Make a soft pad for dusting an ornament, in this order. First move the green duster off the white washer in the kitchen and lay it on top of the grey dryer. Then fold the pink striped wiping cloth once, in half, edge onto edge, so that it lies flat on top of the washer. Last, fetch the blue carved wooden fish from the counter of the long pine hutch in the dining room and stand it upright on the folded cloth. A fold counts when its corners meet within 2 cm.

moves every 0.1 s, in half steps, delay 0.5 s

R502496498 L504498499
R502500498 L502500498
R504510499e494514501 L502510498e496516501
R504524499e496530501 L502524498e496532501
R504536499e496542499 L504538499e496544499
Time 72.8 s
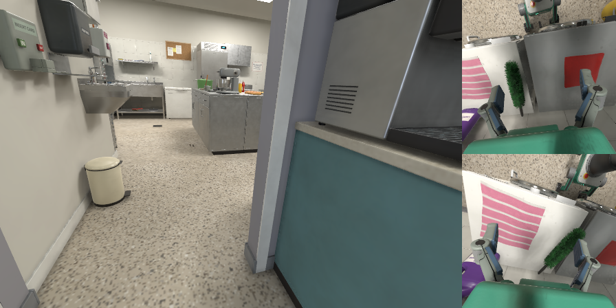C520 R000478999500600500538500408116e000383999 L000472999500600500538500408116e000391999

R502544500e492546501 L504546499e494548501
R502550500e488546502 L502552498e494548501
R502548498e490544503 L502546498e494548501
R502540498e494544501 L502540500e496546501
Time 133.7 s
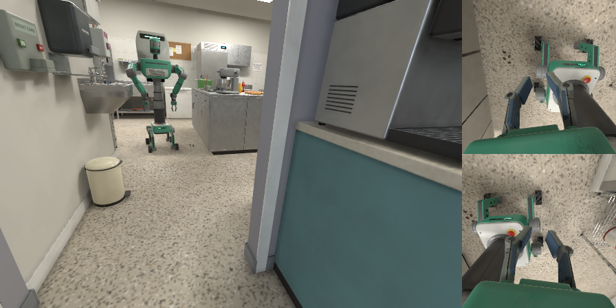C520 R211607931500600500402500480028e197485883 L296607974500600500425500434028e337482952

hold
B502500500
B506500500
B511500500
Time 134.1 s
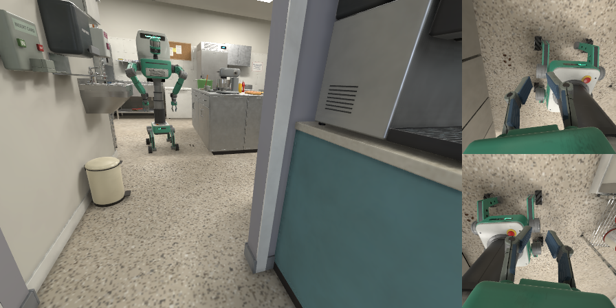C520 R213607927500600500402500481028e198485878 L298607969500600500425500434028e339482946

B516501499
B521501499
B526501499
B531501500
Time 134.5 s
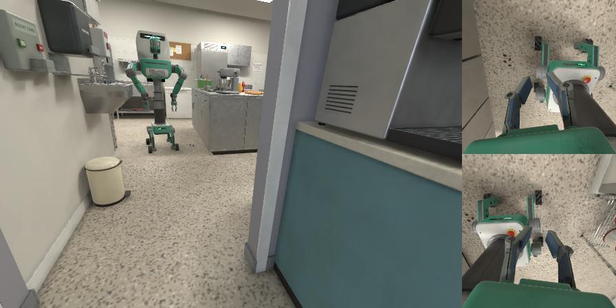C520 R213606927500600500402500481028e198485878 L298606969500600500425500434028e339482945

B535501499
B540502499
B544502499
B549502499
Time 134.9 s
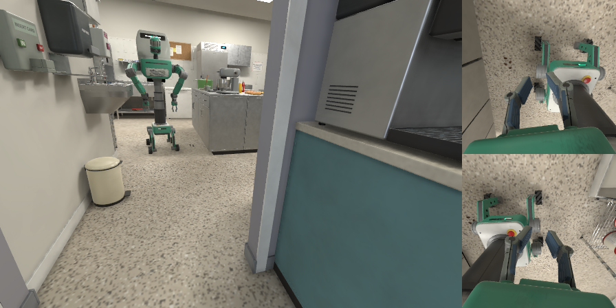C520 R216606921500600500402500481028e201485873 L302606962500600500424500434028e342482940

B552502499
B557502499
B560502498
B563502498
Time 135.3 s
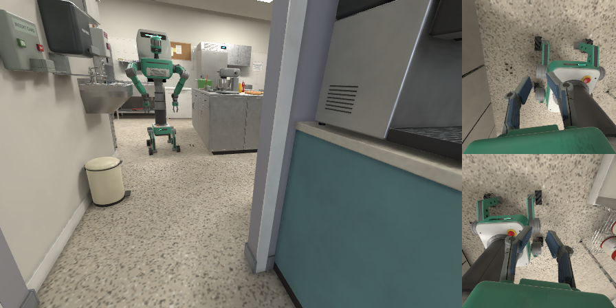C520 R224606905500600500402500482028e209485856 L310606946500600500424500435028e351482923

B565503498
B568503498
B571503498
B573502499
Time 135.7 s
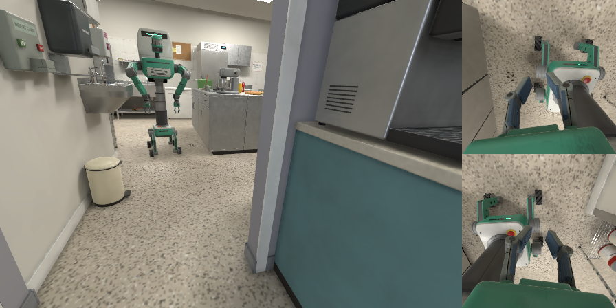C520 R235606884500600500402500482028e220485835 L321606925500600500424500435028e361482902

B575502499
B576503498
B577503498
B577503498
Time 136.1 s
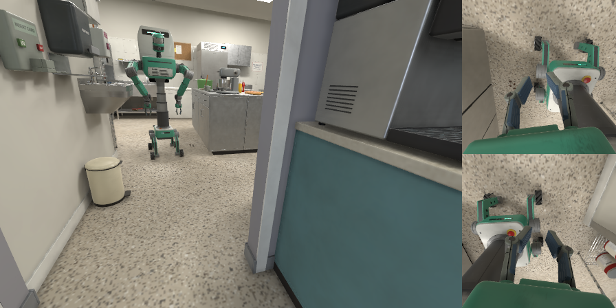C520 R248606859500600500402500483028e233485811 L334606900500600500424500435028e374482876

B578503498
B578503498
B576503498
B576503498
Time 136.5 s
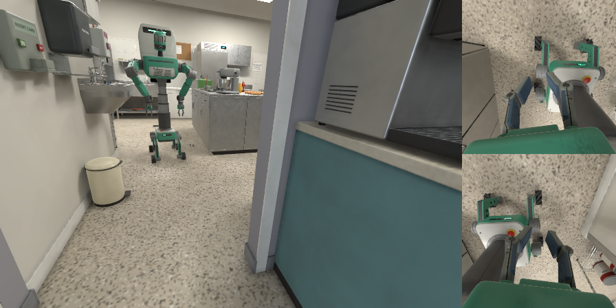C520 R262606831500600500401500483028e247485782 L348606871500600500423500436028e389482847

B575503498
B574502498
B572502498
B570503498
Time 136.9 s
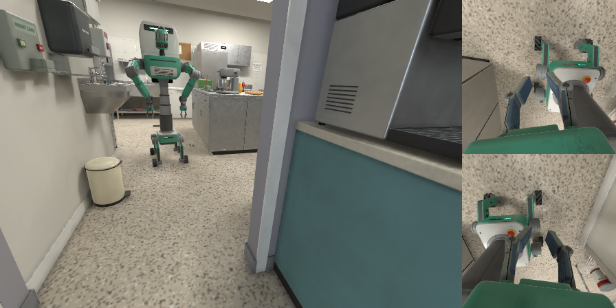C520 R277606802500600500401500484028e261485754 L363606842500600500423500436028e403482818

B568503498
B565502499
B562502499
B558502499
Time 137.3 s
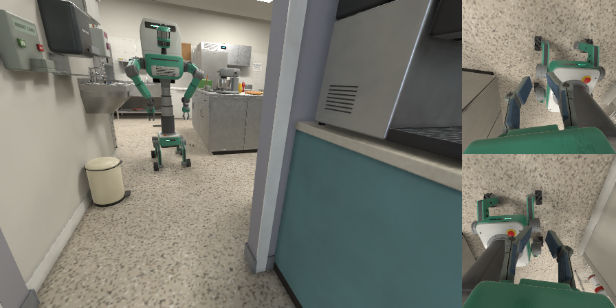C520 R289606778500600500401500484028e271485733 L375607817500600500423500437028e414482796

B555502498
B551502498
B547502499
B543502499
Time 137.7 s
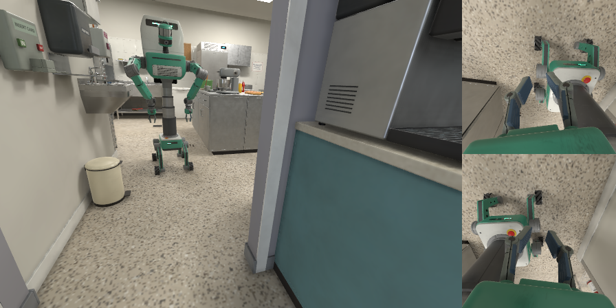C520 R301606752500600500401500484028e283485707 L388607791500600500422500437028e426482770

B539502499
B534501499
B529501499
B524501500
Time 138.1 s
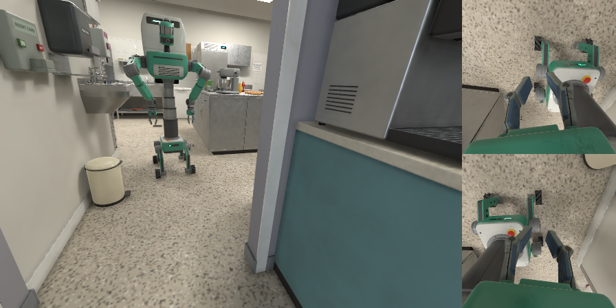C520 R312607730500600500401500485028e295485682 L399606768500600500422500437028e439482744

B519501500
B514500500
B509500499
hold
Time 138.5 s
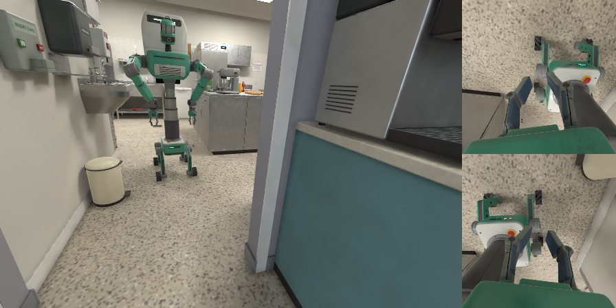C520 R318606717500600500401500485028e301485669 L405607755500600500422500438028e445482730

B504500500
B509500499
B516500498
B523500497
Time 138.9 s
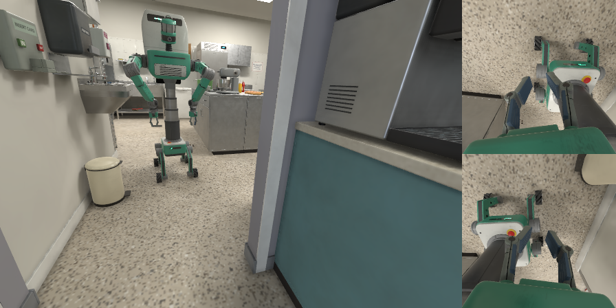C520 R321606711500600500401500485028e304485664 L408607750500600500422500438028e447482725

B530500497
B537499496
B542499495
B548499494
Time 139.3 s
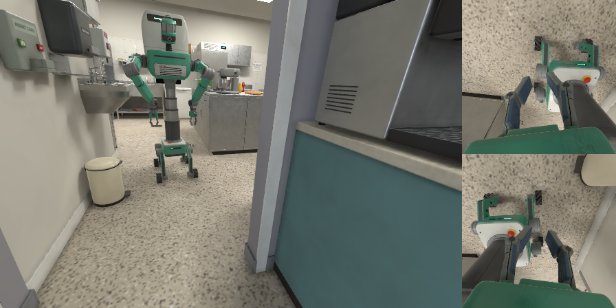C520 R322606708500600500401500486028e305485660 L409606746500600500422500438028e449482721

B554499493
B559498492
B562498492
B566499492
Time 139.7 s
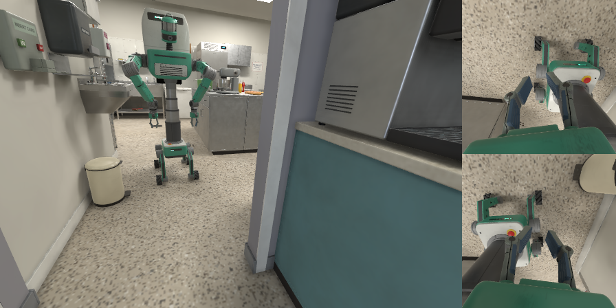C520 R326606697500600500401500487028e308485651 L414606734500600500421500439028e452482711

B570499492
B572498491
B573498491
B575498490
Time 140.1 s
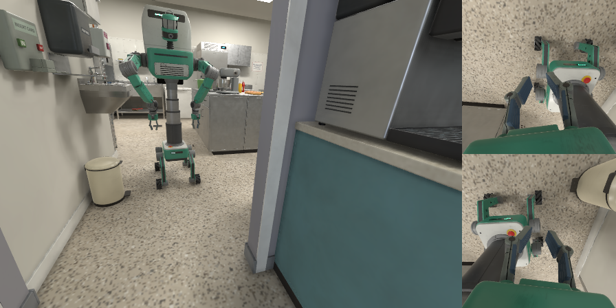C520 R333606676500600500401500489028e314485631 L421607711500600500420500440028e459482688

B576498490
B575498491
B574499491
B573499491
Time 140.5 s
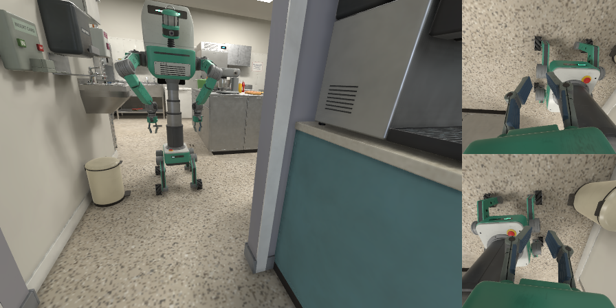C520 R341606649500600500400500491028e321485605 L431607682500600500418500442028e468482658

B570498491
B567498492
B564498492
B560499493
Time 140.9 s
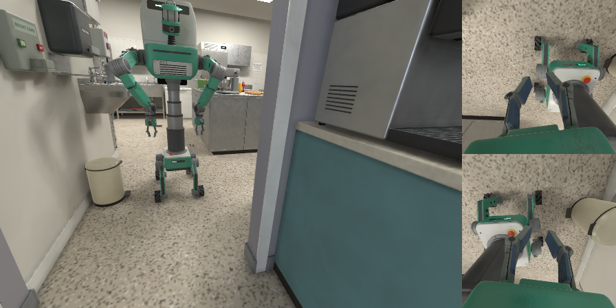C520 R351606616500600500400500494028e329485569 L441606646500600500417500445028e478482618

B555499493
B549499494
B544499494
B538499495
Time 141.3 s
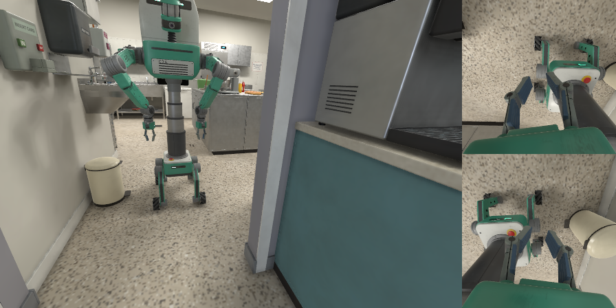C520 R356606592500600500400500496028e334485549 L447606621500600500415500447028e483482595

B532500496
B525500497
B518500498
B510499499
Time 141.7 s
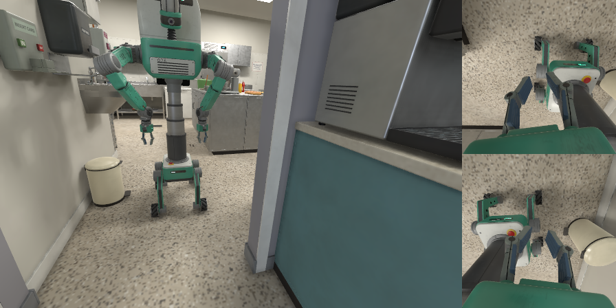C520 R362606569500600500400500499028e339485524 L453607595500600500414500449028e489482565

B504500500
B504500500
B508499500
B515498500
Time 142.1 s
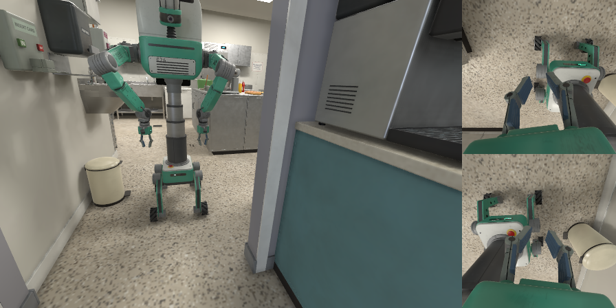C520 R364607558500600500400500500028e341485513 L456607584500600500414500449028e492482554

B521498501
B527498501
B533498501
B539497501
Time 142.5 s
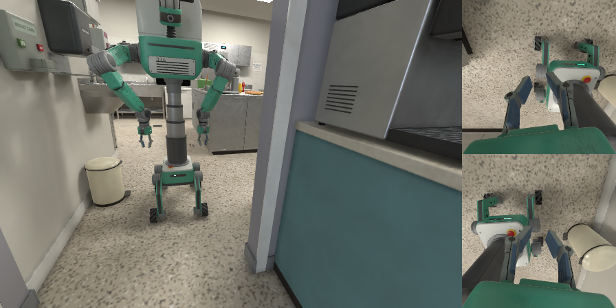C520 R364606557500600500400500500028e341485512 L456606583500600500414500449028e492482552

B544497502
B549496502
B553496502
B557495502
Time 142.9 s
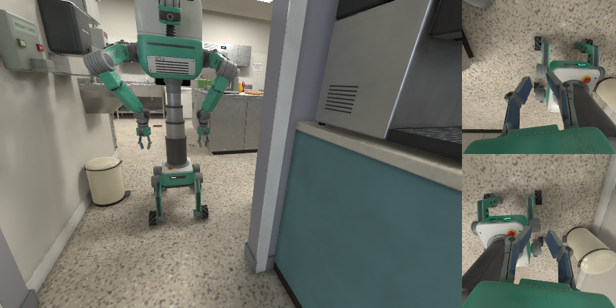C520 R367606546500600500400500499028e343485500 L458606571500600500414500449028e494482541

B561495502
B565495502
B568495502
B570494502
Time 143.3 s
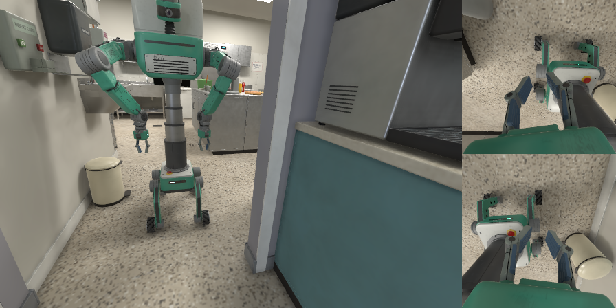C520 R370606529500600500400500499028e347485486 L462606555500600500414500449028e497482527

B572494503
B574494503
B575494503
B576494502
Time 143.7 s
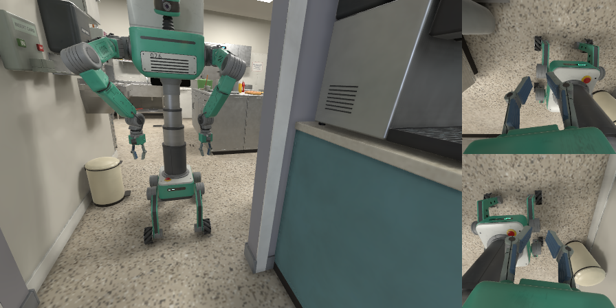C520 R377606499500600500400500498028e354485453 L468606526500600500414500448028e504482496

B577494502
B576494503
B575494503
B574494503
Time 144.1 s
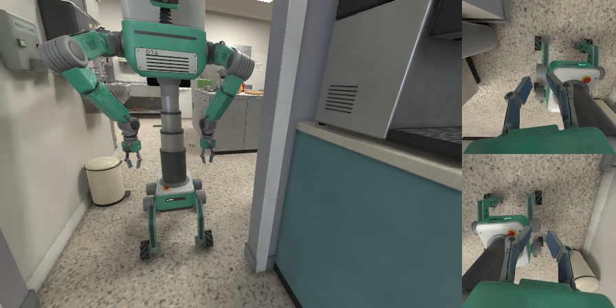C520 R383606468500600500400500497028e361485423 L475606496500600500415500448028e511482466

B572494502
B570494502
B566495502
B564495502
